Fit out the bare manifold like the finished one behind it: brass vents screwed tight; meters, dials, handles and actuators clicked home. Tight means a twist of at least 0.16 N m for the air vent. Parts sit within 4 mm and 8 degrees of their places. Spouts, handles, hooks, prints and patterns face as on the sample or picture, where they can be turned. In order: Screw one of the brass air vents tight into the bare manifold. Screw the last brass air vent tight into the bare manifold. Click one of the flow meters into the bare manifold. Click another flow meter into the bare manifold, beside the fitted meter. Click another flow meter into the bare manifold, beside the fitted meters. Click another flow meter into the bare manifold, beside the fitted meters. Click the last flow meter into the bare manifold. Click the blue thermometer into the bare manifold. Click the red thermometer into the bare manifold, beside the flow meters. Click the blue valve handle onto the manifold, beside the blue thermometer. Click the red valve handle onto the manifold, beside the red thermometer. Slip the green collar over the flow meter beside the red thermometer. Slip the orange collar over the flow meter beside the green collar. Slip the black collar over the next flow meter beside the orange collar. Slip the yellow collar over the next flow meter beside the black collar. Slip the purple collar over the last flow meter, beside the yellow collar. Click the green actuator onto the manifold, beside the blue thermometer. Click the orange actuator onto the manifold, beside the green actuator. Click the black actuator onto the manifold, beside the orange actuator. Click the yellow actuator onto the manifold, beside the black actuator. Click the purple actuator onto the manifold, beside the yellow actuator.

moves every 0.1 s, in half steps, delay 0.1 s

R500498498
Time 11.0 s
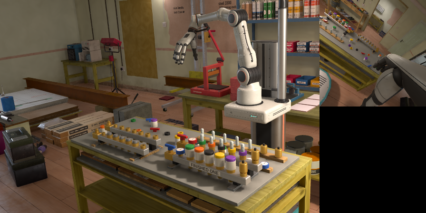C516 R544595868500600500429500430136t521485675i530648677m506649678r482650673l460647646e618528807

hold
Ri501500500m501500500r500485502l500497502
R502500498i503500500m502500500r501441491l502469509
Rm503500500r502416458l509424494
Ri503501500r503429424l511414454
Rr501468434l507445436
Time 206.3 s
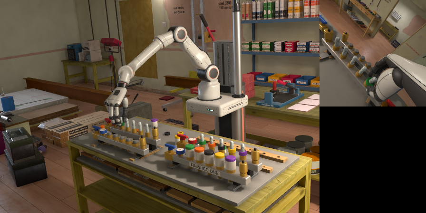C516 R432655732500600500450500414031t521540676i533594678m509592677r486561579l469559572e524546810

R500482502r500498505l501497508
R502466500r500498509l501499504
R502440500r500500505l500500502
R506424509t500498500i500501500m500502500r500501505l501500502
R520440537500498500500r500500503
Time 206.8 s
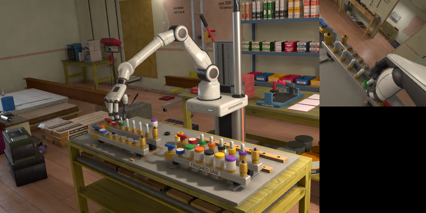C516 R432648732500600500450500414035t521538676i533595678m509595677r486558589l469556579e527544811

R537470565500496500500i500501500r500498504l501500502
R548506584500496498500r500499502l500500502
R550532587502496498500r500499502l500500503
R548550587502496498500
R545556580
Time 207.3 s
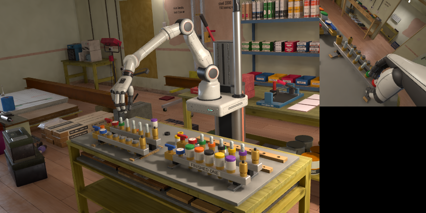C516 R441643749499600500452499412038t521537676i533596678m509597677r486557593l469556582e537535821

R542570574502496498500l501499501
R536578559
R525586543502496500500
R517586530502494500500
R509566517
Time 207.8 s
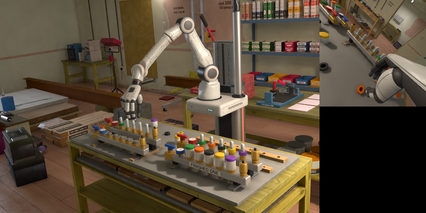C516 R451662766500600500455499411038t521537676i533596678m509597677r486557594l470555584e537534825

R505542505500498500500
R502520502500498500500
R502508502
hold
hold
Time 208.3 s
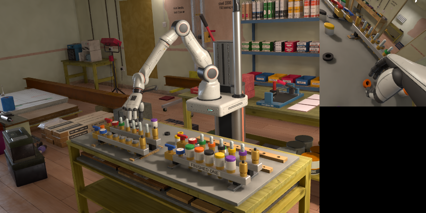C516 R452674768500600500458500409038t521537676i533596678m509597677r486557594l470555584e531537824

hold
R502508500
R502520502
R502526502
R500524502
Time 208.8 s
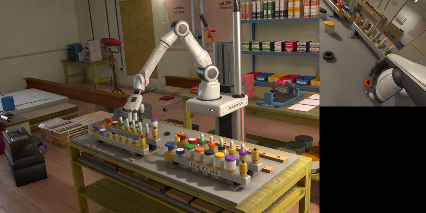C516 R452677768500600500458500409038t521537676i533596678m509597677r486557594l470555584e530538823

R500514500
R502504500t500501500i500497500m500498500
R502500502t500504500i500495500m500496500
R502500502i500495500
R502502502i500495500m500496500
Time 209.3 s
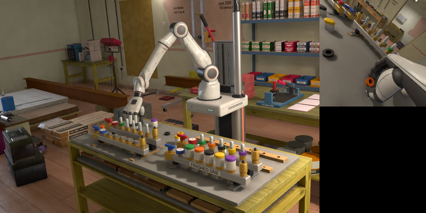C516 R452680768500600500458500409033t521539676i533593678m509594678r486557594l470555584e527540823

Rt500503500i500495500m500496500
Ri500495500m500496501
Rt500498501i500500499m500496501
Rt500498500i500501499m500495500
Rm500494500
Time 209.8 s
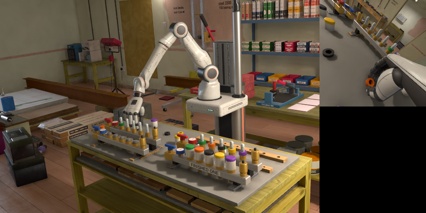C516 R452680768500600500458500409028t521539677i534589678m509588678r486557594l470555584e527540823

Rm500494500
Rt501506499m500499499r500500499
Rt501511498i499497500m500498498r500501496l500501497
Rt501514497i499496499m500497497r500500496l501501496
Rt500508499i500497500r500500496
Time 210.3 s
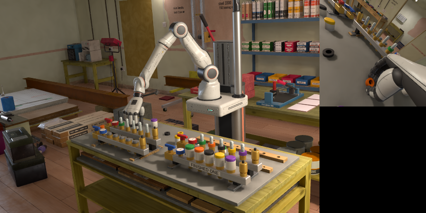C516 R452680768500600500458500409025t522541676i533589678m509586678r486557592l470556583e527540823

Rt500509498i500496499m500494497r500500496l501501496
Rt500510498r500500496
Rt500512497i499495498m499493497r500500496l500501497
Rt500513497i499494498m499492497r500501496l500501497
R500496500t500514496r499501496l500501497
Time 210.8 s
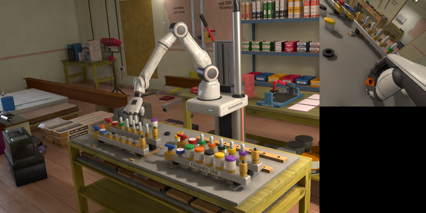C516 R452680768500600500458500409024t521542676i534589677m509586678r486557586l470557577e527540823

R500486500r499501496l500501497
R502472500r499501497l500501497
R502448498m500492497r500502497
R498426490l500501498
R494412477t501516496i499493498m500491496r500502499
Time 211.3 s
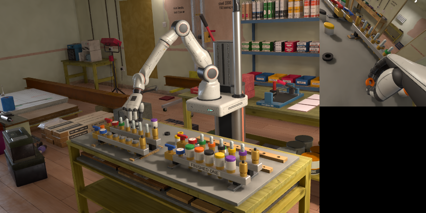C516 R452672767500600500457500410023t521542676i534588677m509586678r486559580l469559573e531538824

R492408463t501518496i499492498m500490496r499502499
R490416447
R485424433t501518495
R481438422m499490496
R480446414
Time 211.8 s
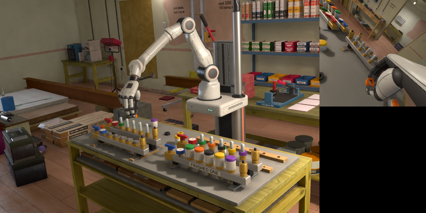C516 R449650754500600500457500410023t521542676i534588678m509586678r485561579l469560572e539534823

R480456410
R482460410
R482466412
R483476422
R487492445
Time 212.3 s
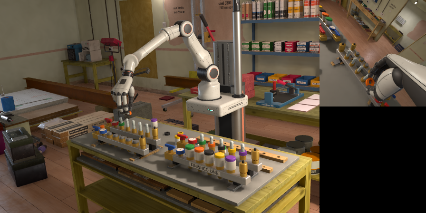C516 R443639729500600501458501409023t521543676i534589678m509586678r485561579l469560572e534538814

R493504469
R498508488
R500506500
hold
hold
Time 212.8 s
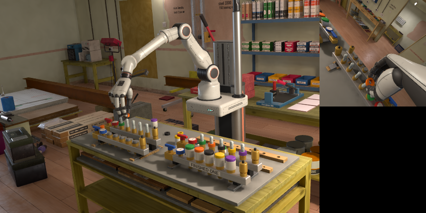C516 R442640722500600500458500409023t521543676i534589678m509586678r485561579l469560572e531542809

hold
hold
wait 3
R502510500
R502520498
R502530498
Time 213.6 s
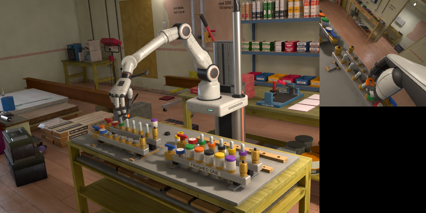C516 R442641722500600500457500410023t521543676i534589678m509586678r485561579l469560572e531542809

R500532500
R500536502
R503538504
R503534504
R502528502
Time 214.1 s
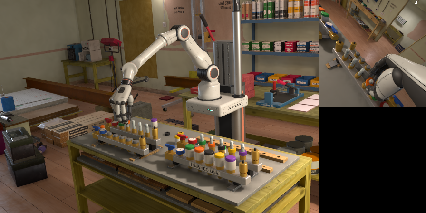C516 R442650722500600500458500409023t521543676i534589678m509586678r485561579l469560572e528544807

R500516502
R500506502
R500500502
hold
hold
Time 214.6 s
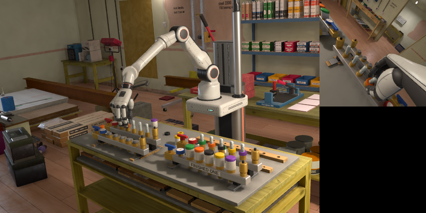C516 R442655722500600500457500409023t521543676i534588678m509586678r485561579l469560572e527545807

Rt500509498i499496499m500495498
R502498502t500501500i500500501m500499500
Rt500499500i500501500m500501500
Rt500499500i500502500m500502500
Rt500498499i500502499m500502499
Rt500498500i500503500m500503500
Rt500496500i500504500m500507500r500500504l501498504
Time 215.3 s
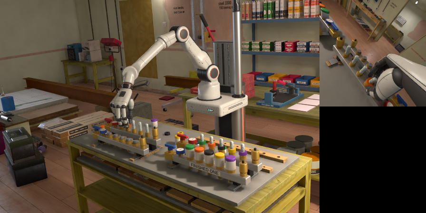C516 R442655722500600500457500409028t521540676i534591678m509588678r485561579l469560572e527545807

R500496502t500498500r500499506l500498504
R500486502r501495507l501497508
R500472500r500498508l500499505
R502448500r500501505l501500505
R504426501t500499500i500502500m500502500r500501505l501500502
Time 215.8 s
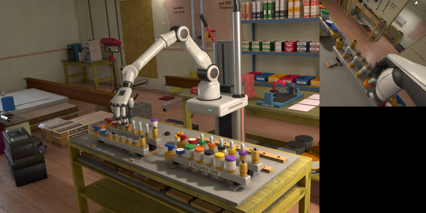C516 R441652722500600500457500410036t521538676i534595678m509595678r486557588l469556579e528544807

R529432514500494500500l501500502
R561464529500490500500l500500502
R583500539500486500500r500499502l500500502
R589526540500486500500l500499502
R591544540502486498500l501499501
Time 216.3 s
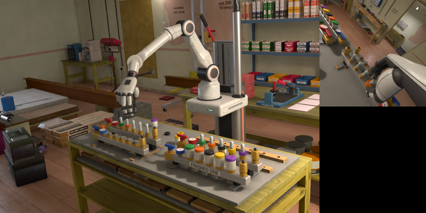C516 R453640727499600499463499407038t521537676i534597678m509597678r486558593l469557583e539536814

R591548540502484498500l501499501
R589550540502484498500
R592550542502484498500
R589552540500482498500
R585554539500482498500
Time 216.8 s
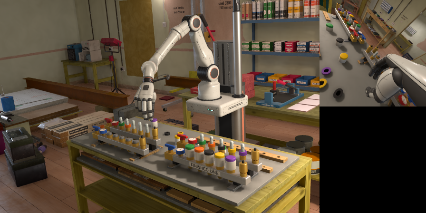C516 R477653738499600500477499403039t521537676i534597678m509597678r486557594l470555585e549531821

R574560535501484496500
R564566530501486496500
R542558520500490498500
R520544511
R505526505
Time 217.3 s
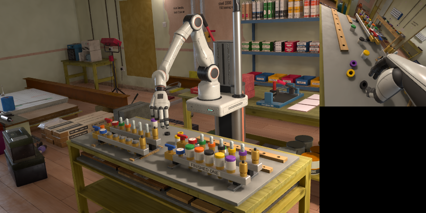C516 R495670746499600499491499400039t521537676i534597678m509597678r486557594l470555585e550530821

R500512502
R500504502
hold
hold
R500508500
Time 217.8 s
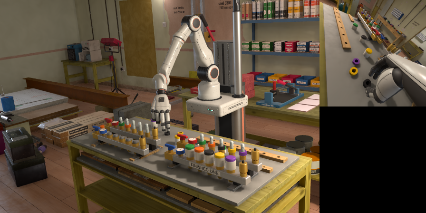C516 R496674746500600499491499400039t521537676i534597678m509597678r486557594l470555585e548531820

R502518500502500500500
R502524502
R500522502
R500516502
Rt500501501i500497500m500497500
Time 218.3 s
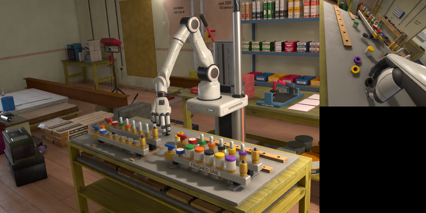C516 R496679746500600501491501400039t521537676i534597678m509597678r486557594l470555585e545533817

R502500502t500504501i500495500m500494500
R500500500
R500502500t500506500i500495500m500494500
Rt500506500i500495500m500494500
Rt500506500i500495500m500494500
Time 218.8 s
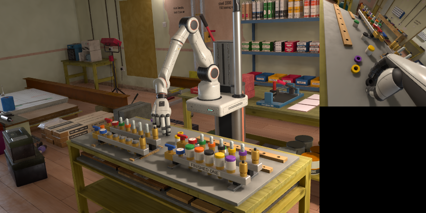C516 R496680746500600500491500400029t521541677i534591678m509591678r486557594l470555585e544534816

R500500502500498500500t500502499i500499500m500499499
Rt501509497i499497499m500497498r500500498l500500498
R500500502t502517495i498493498m500494497r500500496l501500496
Rt502521494i498491497m499491496r500500496
Rt502519494r500500496l501501496
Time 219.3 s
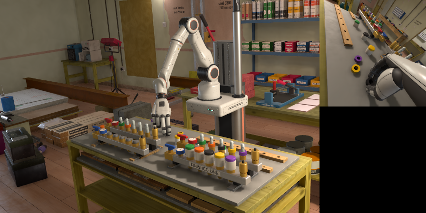C516 R496680746500600501492500400024t521543677i534590678m509588678r486557592l470555583e543534816

R500496502t502519495i499490497m499491497r500500496l501501496
R500488502m500491497r500500496
R500474502500502500500i499489497r500501496l500501497
R498452498500504500500r500501496l500501497
R493432495500508500500
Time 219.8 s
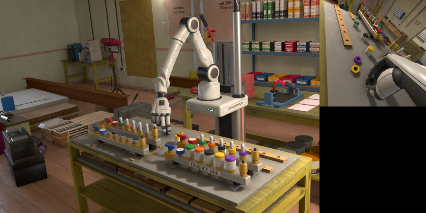C516 R496678746500600500491500400023t521544677i534590678m509588678r486557586l470557577e545533818

R482418487500510500500t501519494r499501496l500501497
R470416478500512498500
R458424468500514498500
R445428460500514500500r500502498l500501499
R436436454500514500500
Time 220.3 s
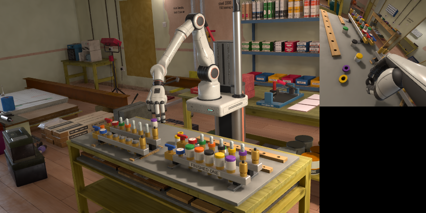C516 R490657741500600500481500402023t521544676i534589678m509588678r486558581l469558573e554529824

R433448450500514500500
R427458447500514502500i498490497r499502499
R424464445500514502500
R426468445498514500500
R424468445498516502500
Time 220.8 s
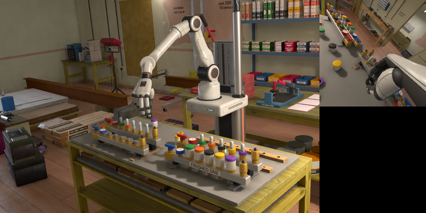C516 R470644727501600501468501405023t521544676i534590678m509588678r486561579l469559572e547532817

R431474450498514502500
R438482453496510503500
R458496468496508503500
R477508481
R491508493
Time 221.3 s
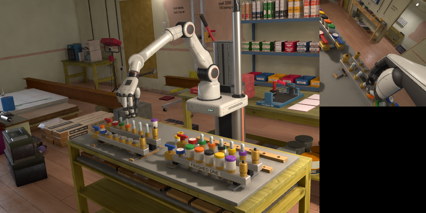C516 R453638714501600500458501409023t521544676i534590678m509588678r485561579l469559572e536540808

R498506500
hold
hold
hold
hold
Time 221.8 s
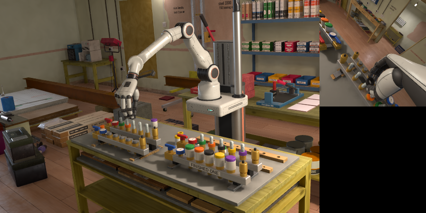C516 R451640712500600499457500410023t521544676i534590678m509588678r485561579l469559572e535540807

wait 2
R502508502
R502520502
R502530502
R500534502
R501538504
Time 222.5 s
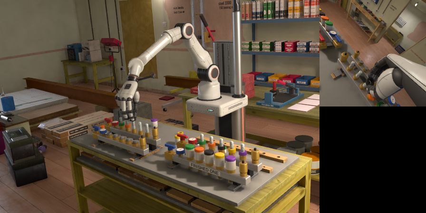C516 R451644712500600499457500410023t521544676i534590678m509588678r485561579l469559572e534541806

R503536504
R502532502
R502526502
R500516502
R500506502
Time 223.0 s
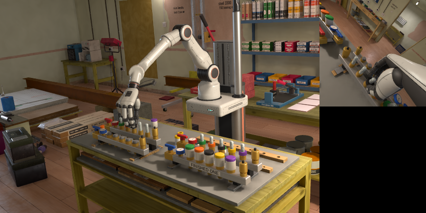C516 R451654712500600500457500410023t521544676i534590678m509588678r485561579l469559572e532544804

R500502502
hold
hold
R502498502t501514497i499492498m500493498
R502496502t500505499i500497499m500498499
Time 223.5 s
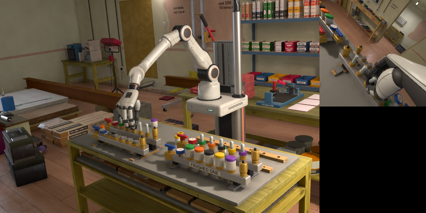C516 R451655712500600499457499410023t521544676i534590678m509588678r485561579l469559572e531544804

Rt500499500i500501500m500501500
Rt500499500i500502500
Rt500499500i500502500m500502500
Rt500498500i500502500m500502500
R500498502t500495500i500504500m500506500r500499502l500499502
Rt500496500l500500504
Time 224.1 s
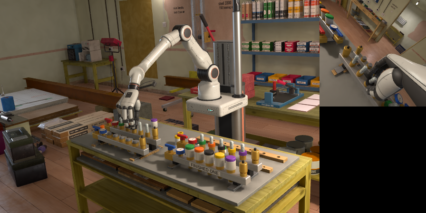C516 R452655712500600499457500410028t521541677i534592678m509590678r485561579l469559572e532544804

Ri499502500r500497508l500498504
R500494502t501500500r500498506l501497508
R500482502r500499504
R500464502r500500503l501500504
R500436502r500500503l501500503
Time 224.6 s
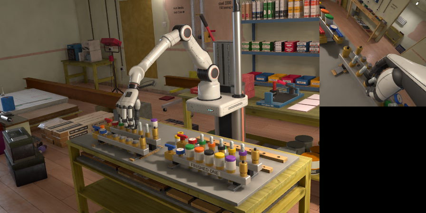C516 R451653712500600499457500410036t521538677i533595678m509595678r486558587l469556581e532543804

R511426506500504500500t500498500i500501500m500501500
R542446520502516500500r500500503
R570476531502526500500r500500503l501500501
R578500534502526500500r500500503
R572516533502524500500r500499502
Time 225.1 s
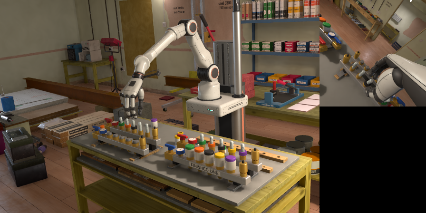C516 R459640716500600499447499415039t521536677i533596678m509596678r486558592l470556584e543535811

R565524528502520500500
R557522525502516500500
R550520524502516500500
R544518521502514500500
R541518518502512500500
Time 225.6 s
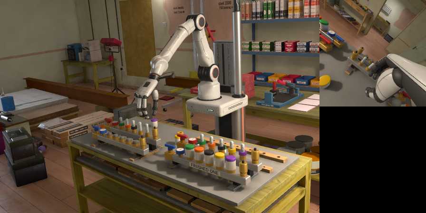C516 R476645724500600499432499427039t521536677i533596678m509596678r486557594l470556584e555530818

R539516518502512500500
R539516518502512500500
R537516518500514498500
R540518520500514498500
R540518520502512500500
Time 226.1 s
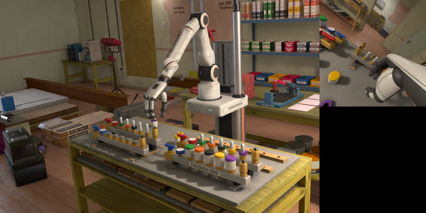C516 R487650728500600500423500436039t521536677i533596678m509596678r486557594l470556584e561528822

R544520519502512500500
R546522521500514500500
R550526524500516500500
R555532526502518500500
R559538527502520500500
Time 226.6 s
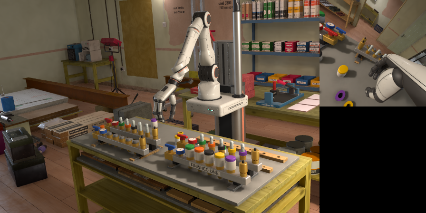C516 R499656734500600500416499446039t521536677i533596678m509596678r486557594l470556584e565527825

R563544528500522498500
R557550527500520498500
R546554523502518500500
R529546514502514500500
R513534506
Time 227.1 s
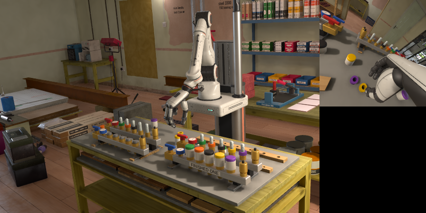C516 R514669741499600500407499463039t521536677i533596678m509596678r486557594l470556584e567527822

R503518504500502498500
hold
R498500502
hold
hold
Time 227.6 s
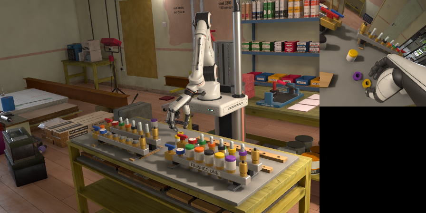C516 R516674741500600500406500466039t521536677i533596678m509596678r486557594l470556584e566528817

hold
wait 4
R500508500
R502518500
R502524500
R502522500
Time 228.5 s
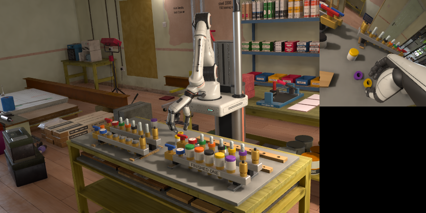C516 R516677741500600500406500466039t521536677i533596678m509596678r486557594l470556584e565529815

R500514500
R498504502t500504500i500497500m500496500
R498502502t500506500i500494500m500494500
R500502502t500506500m500494500
R500502502t500505500i500494500m500494500
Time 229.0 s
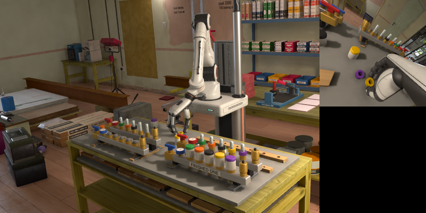C516 R516680741500600500406500466030t521540677i533592678m509592678r486557594l470556584e564530812

Rt500505500i500494500m500494500
R500500502t500500499i500499500m500494500
R500500502500498498500t501505499i500497499m500498499
Rt501513496i499495498m500496497r500501497l500500497
R500500502500500500500t502519495i499492497m499494496r500500496l501500496
